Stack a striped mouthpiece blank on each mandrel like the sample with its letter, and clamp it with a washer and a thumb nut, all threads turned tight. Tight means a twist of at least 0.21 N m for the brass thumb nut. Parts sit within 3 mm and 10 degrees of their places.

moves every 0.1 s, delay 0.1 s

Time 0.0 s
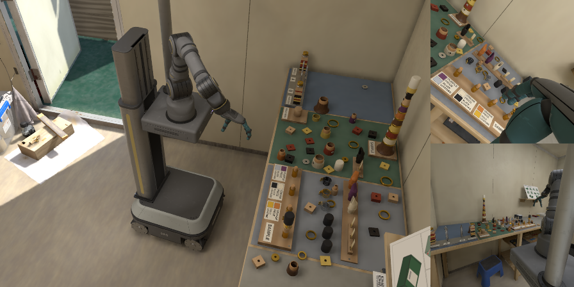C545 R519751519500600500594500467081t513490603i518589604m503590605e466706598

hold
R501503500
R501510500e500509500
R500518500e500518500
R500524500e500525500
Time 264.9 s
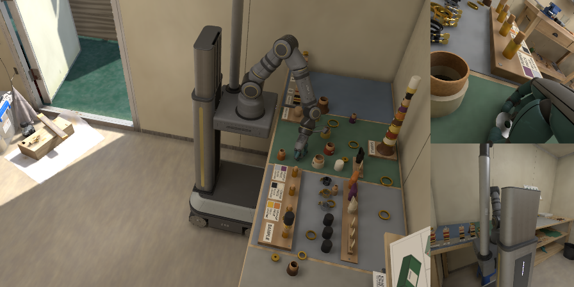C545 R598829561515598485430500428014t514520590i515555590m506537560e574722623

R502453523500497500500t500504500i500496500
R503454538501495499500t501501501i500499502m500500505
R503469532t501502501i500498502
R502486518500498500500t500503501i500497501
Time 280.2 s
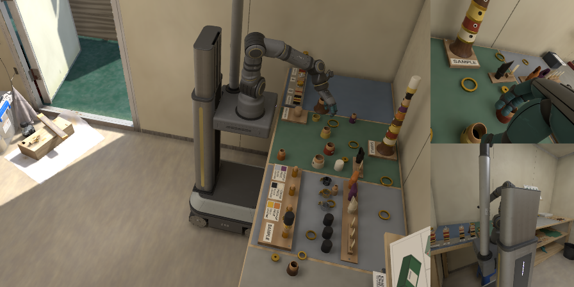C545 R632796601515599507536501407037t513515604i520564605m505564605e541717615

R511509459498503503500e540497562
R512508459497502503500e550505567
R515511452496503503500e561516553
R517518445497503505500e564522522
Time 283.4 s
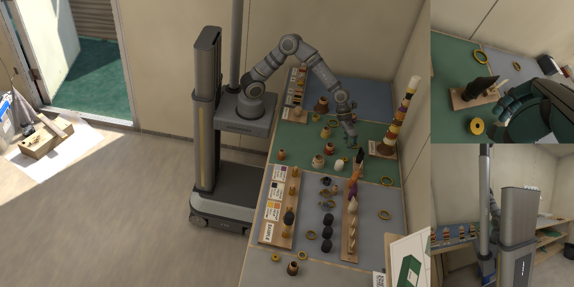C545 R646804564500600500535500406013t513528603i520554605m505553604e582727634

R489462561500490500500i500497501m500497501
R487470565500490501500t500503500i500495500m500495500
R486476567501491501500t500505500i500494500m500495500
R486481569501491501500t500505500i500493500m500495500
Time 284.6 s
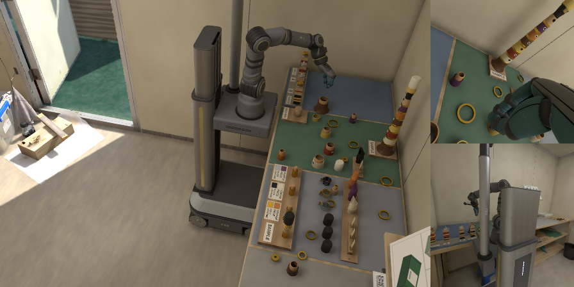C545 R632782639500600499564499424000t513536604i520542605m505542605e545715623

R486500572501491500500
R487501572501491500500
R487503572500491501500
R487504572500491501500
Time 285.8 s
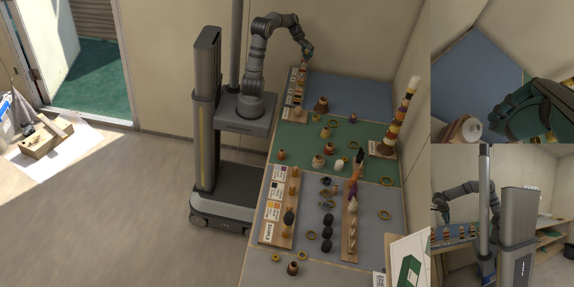C545 R620788705500600500587500451000t513535604i520542605m505542605e552718655

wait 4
R501499498
hold
hold
R503499485500502500500t500501500i500501500m500501500
R505499470500504500500t500492501i501510502m501510501
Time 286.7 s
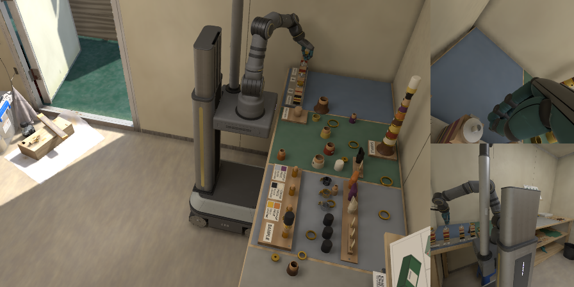C545 R620788705500600500587500451000t513535604i520542605m505542605e552718655

R509500450500507500500t500483501i501518501m501519501
R511502436500509500500t500480501i500520500m500515500
R512504427500511500500t500486500m500514500
R512505423500512500500i499508499m500508499
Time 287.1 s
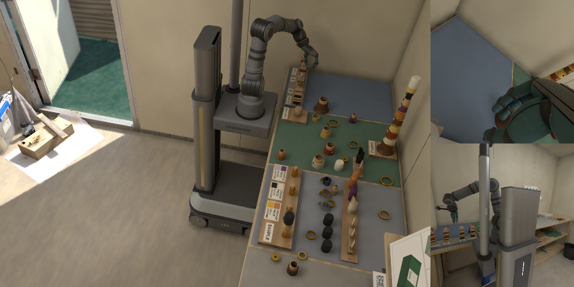C545 R623789687500600500582500443028t512519605i521560606m506558606e551716646

R513506423500512500500t500497499
R513507422500512500500
R513508423499511500500
R512508423499511500500
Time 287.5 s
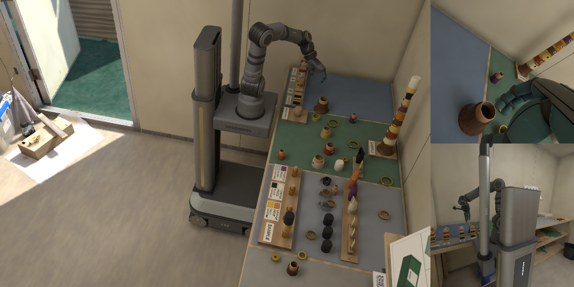C545 R627791658500600501573500431038t512514604i520565605m506565605e548714632

R512509423499512501500
R512509423500512500500e498501489
R513510423500512500500e502501495
R513511424500511500500
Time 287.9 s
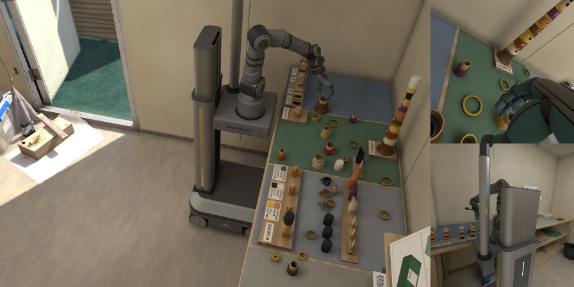C545 R632795630500600500562500421038t512514604i520565605m506565605e546714626

R513511424499511500500
R513512424499511500500
R513512424499512499500
R514513424499512499500
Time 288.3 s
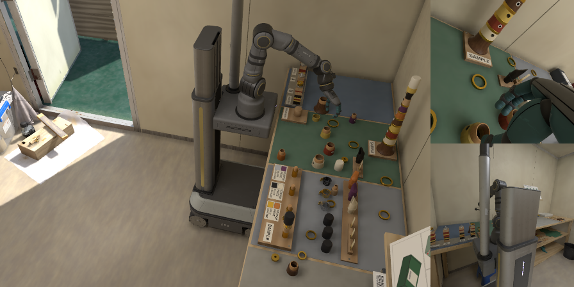C545 R636799602499600501550501413038t512514604i520565605m506565605e550715630

R514515424499511499500
R514518424499511500500
R514522426500511500500
R513525432500510499500
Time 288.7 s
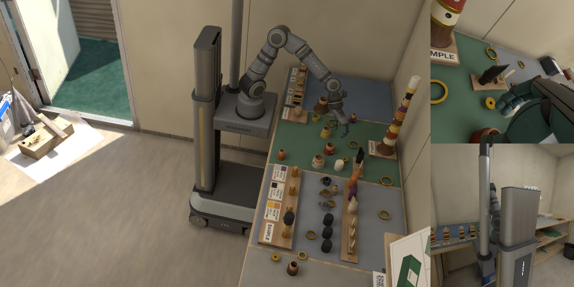C545 R640805575499600500536500407038t512514604i520565605m506565605e569719638

R510527447500508499500
R507526464499505499500
R505519482
hold
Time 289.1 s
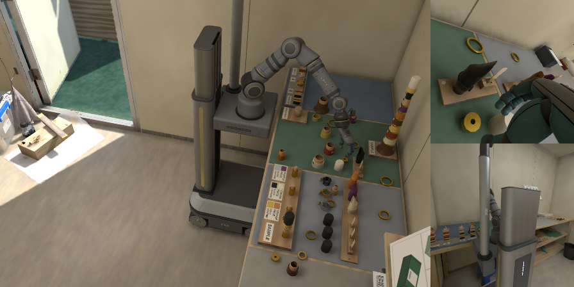C545 R643814556499600500527500404038t512514604i520565605m506565605e584728631

R501502499
R500500500
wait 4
R500500501
hold
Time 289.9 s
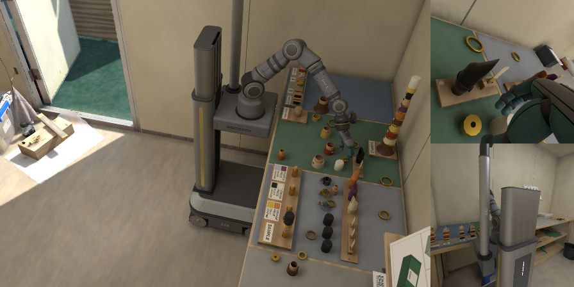C545 R643815556500600500527500404038t512514604i520565605m506565605e586730630

hold
hold
R504512501
R508523503501501500500
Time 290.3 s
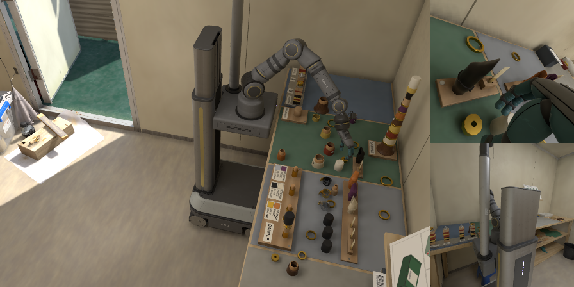C545 R643815556500600499527499404038t512514604i520565605m506565605e586730630

R509528503
R506524502
R503515501
R502508500
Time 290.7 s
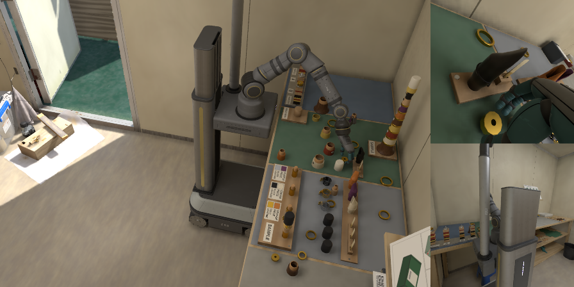C545 R646825557500600500527500404038t512514604i520565605m506565605e591735630

hold
hold
hold
Rt500505500i500495500m500496500
hold
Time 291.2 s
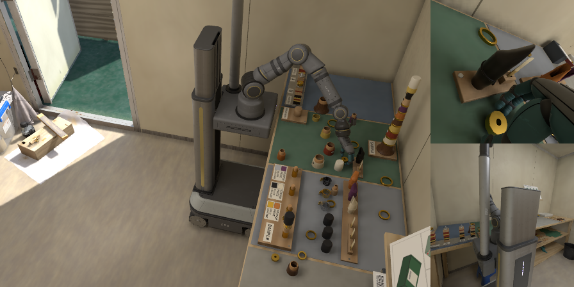C545 R647826557500600500527500404038t512514604i520565605m506565605e592736629

Rt500505500i500495500m500496500
Rt500504500i500495500m500496500
Rt500503500i500495500m500496500
Rt500503500i500495500m500496500
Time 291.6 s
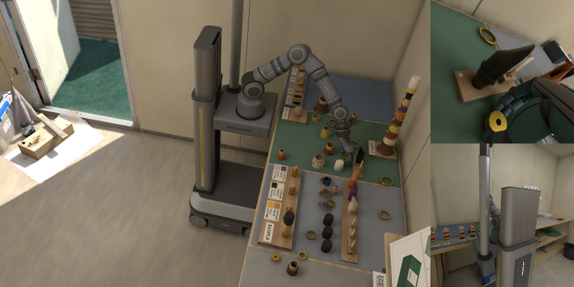C545 R647826557500600500527500404026t513520604i520558605m506559605e592736629

Rt500501500i500494500m500495500
Rt500502500i500498500m500499500
Rt501508498i500497499m500498499
Rt501514496i499496498m499497498
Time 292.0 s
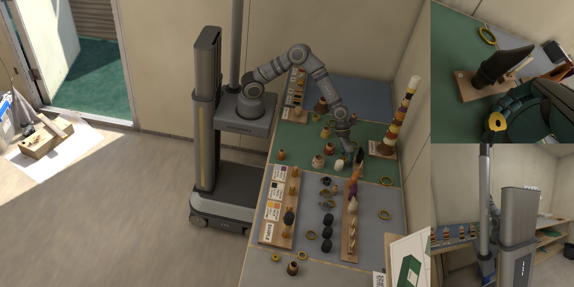C545 R646826557500600500527500404024t512519605i520555606m506557605e592736629

Rt501514496i499495498m499495498
Rt501514497i499493498m500493498
Rt501512497i499492498m500493498
hold
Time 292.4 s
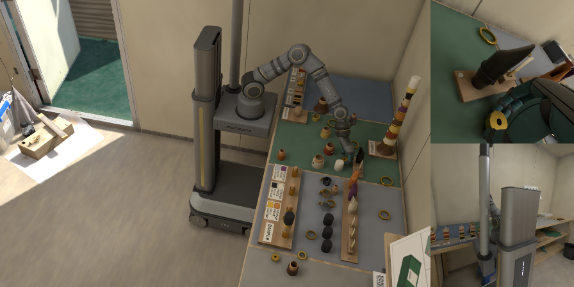C545 R646826557500600500527500404022t513522604i520555605m505557605e592736629

hold
R499496500
R499492500
R500484500
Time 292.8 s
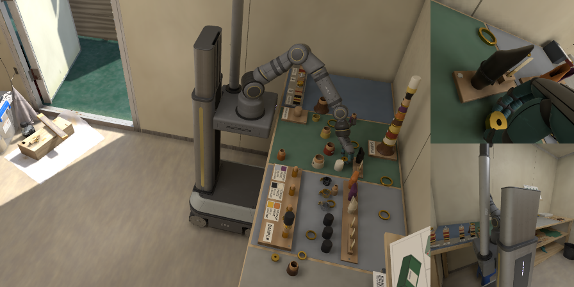C545 R646825557500600500527500404021t513522604i520555605m505557605e592736630

R500477502500499500500
R498466512500498500500
R495458526500496500500
R492457543500493500500
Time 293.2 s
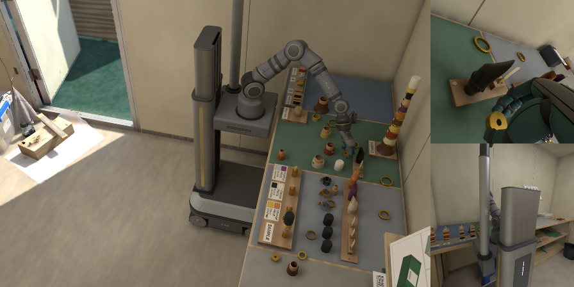C545 R646816560500600500528500404021t513522604i520555605m505557605e588732631

R490462557500491500500
R488469567500490501500
R487474571500490501500
R486479572500489501500
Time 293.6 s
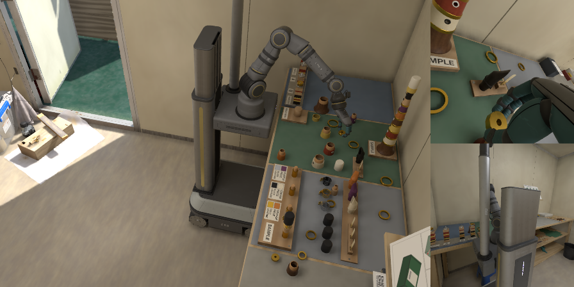C545 R642802581500600500539500408021t513522604i520555605m505557605e572721639

R486482573501489501500
R486485574501489501500
R486486574501489500500
R486487574500488500500
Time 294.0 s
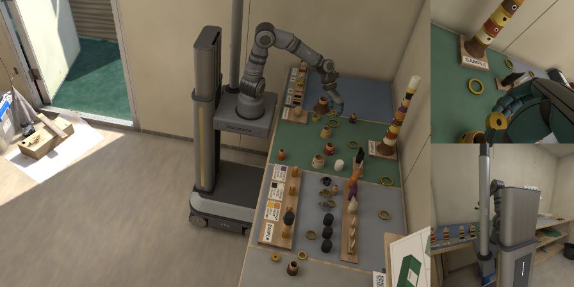C545 R637796608500600500551500414021t513522604i520555605m505557605e553715633

R487487575500488500500
R487488576500488500500
R486490576501489500500
R486492576501489501500
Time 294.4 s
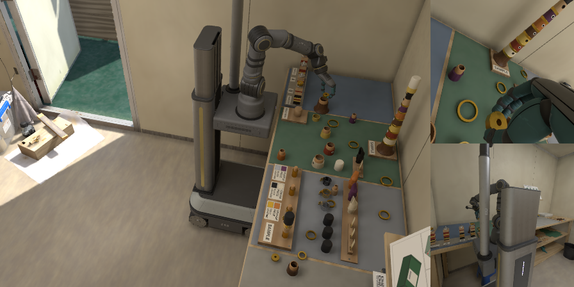C545 R633792635500600500563499423021t513522604i520555605m505557605e547715625

R486492576500489501500
R487493576500488501500
R486494575501488500500
R486495575501488500500
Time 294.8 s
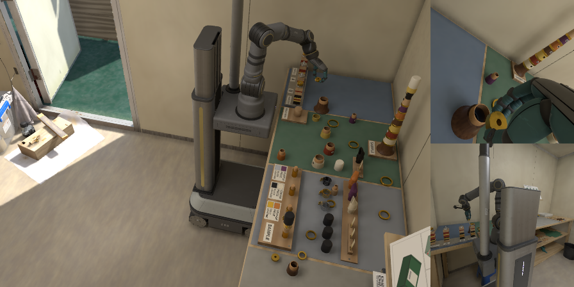C545 R628789663500600499574500433021t513522604i520555605m505557605e549714632

R486496575501488500500
R487497574500489500500
R487498570501489500500
R489500558501491500500
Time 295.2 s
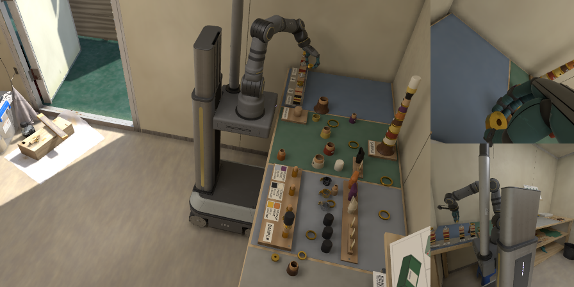C545 R623788691500600499583499444021t513522604i520555605m505557605e551716645

R492502543501493500500e500508527
R496502524
hold
hold
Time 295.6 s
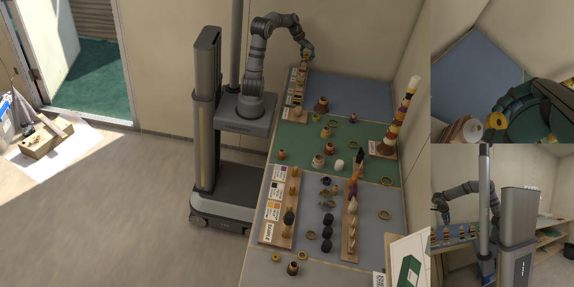C545 R620788706500600500587500451021t513522604i520555605m505557605e551719655

R501499499
hold
hold
R499501502
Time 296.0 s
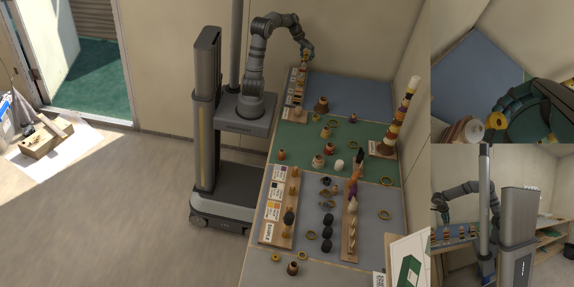C545 R620788706500600500587500451021t513522604i520555605m505557605e551719656

R498503506
R498505506
R499507503
R500507500
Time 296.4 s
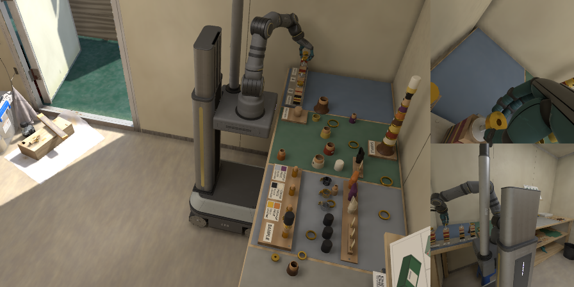C545 R619790708500600500587500450021t513522604i520555605m505557605e551719657

R501507499
R501505499
hold
hold
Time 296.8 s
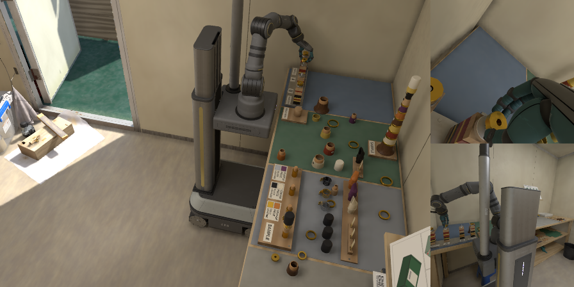C545 R620792708500600500587500451021t513522604i520555605m505557605e552720658

R500499499
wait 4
R501499498
hold
hold
hold
R500502499
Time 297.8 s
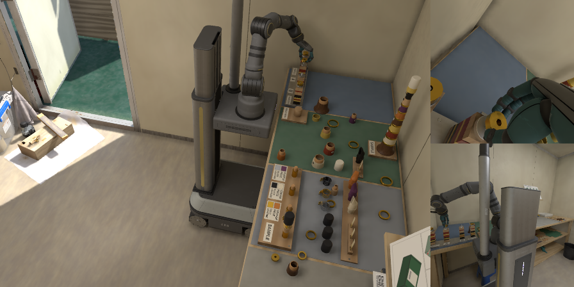C545 R619792708500600500587500451021t513522604i520554605m505557605e552720658

R500505499
R500505499
hold
hold
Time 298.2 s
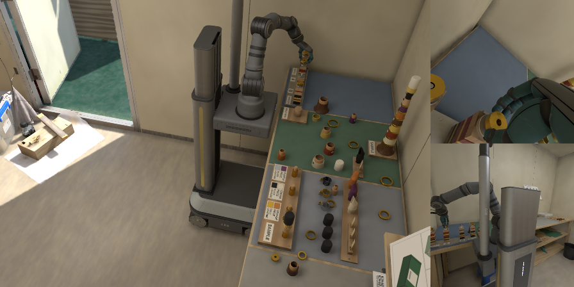C545 R619794708500600500587500451021t513522604i520555605m505557605e552720659

hold
R501500498500521500500
R501500498500543500500
R501501498500558500500
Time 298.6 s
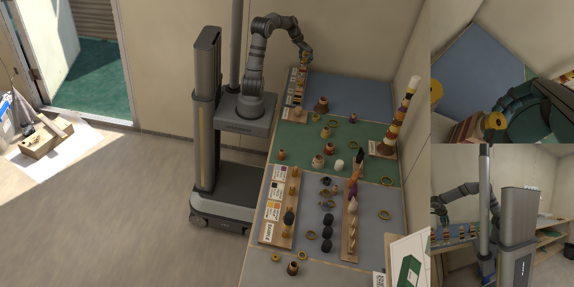C545 R620794708500600500579500439021t513522604i520554605m505557605e552721660

R500500498500558500500
R500498498500540501500
R500497499500519501500
hold
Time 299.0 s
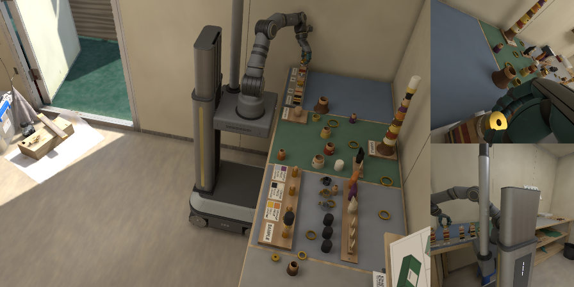C545 R620794708500600500528500404021t512522604i520554605m505557605e558731674

R500497499
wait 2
R499499498500498500500t500507499i499497499m500497499
R500500497500496500500t501500500i500499500m500499500
R501501494500493500500t500499500i500501500m500501500
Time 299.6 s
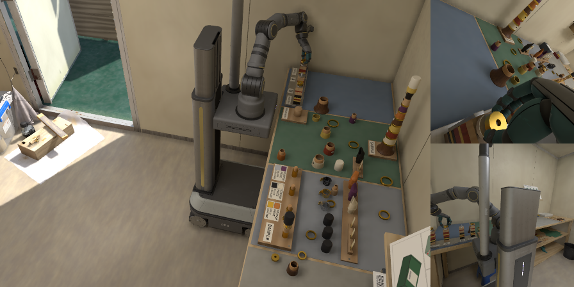C545 R620794708500600500528500404022t512521604i520555605m505557605e559731674

R503501492500491500500t500499500i500502500m500502500
R508500491500488500500t499500500i500503500m500503500
R513500492500486500500t499501499i500504500m500504500
R515501493500485500500t499501499i500507500m500504500
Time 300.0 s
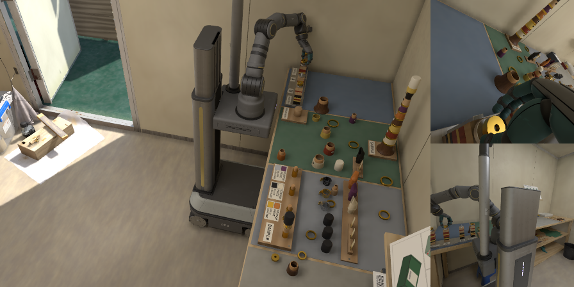C545 R621794706500600500540500408033t513513605i520557605m505559605e558729672

R515501492500485500500
R512500490500484500500t501507499m500502500
R509500488500484500500t500510499
R504500488500484499500t498512499
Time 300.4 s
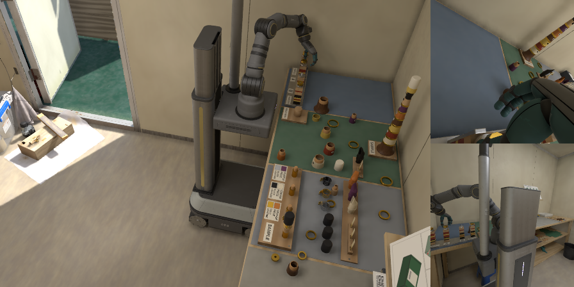C545 R626794704500600500557501418043t516507604i520563605m505563605e557727668

R500500489500485500500t495512499
R495500490499484500500t492512499
R492500493499484500500t488508500
R490501498500483500500t488502500
